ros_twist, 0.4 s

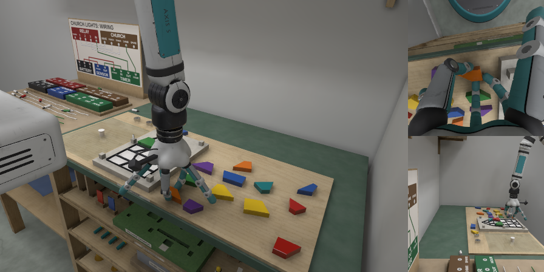R 408 -76 27, 0 0 -100, 87 49 0, 28, tips 0 -22 147, 109 -36 132, 13 17 146, -14 18 147, -109 -36 132. Base. Camera 20 -423 438, 75 49 -44, 57 -82 5

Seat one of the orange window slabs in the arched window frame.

twist: {linear: {x: 0.001, y: 0.000, z: 0.009}, angular: {x: 0.00, y: 0.00, z: 0.00}}
gripper: {position: 0.013}
thumb: {thumb_x: 0.000, thumb_y: 0.000, thumb_z: 0.000}
index: {index_x: -0.005, index_y: 0.002, index_z: 0.006}
middle: {middle_x: 0.000, middle_y: 0.000, middle_z: 0.000}
ring: {ring_x: 0.000, ring_y: 0.000, ring_z: 0.000}
little: {little_x: 0.003, little_y: 0.000, little_z: 0.004}
cmd_vel: {linear: {x: 0.000, y: 0.000}, angular: {z: 0.000}}
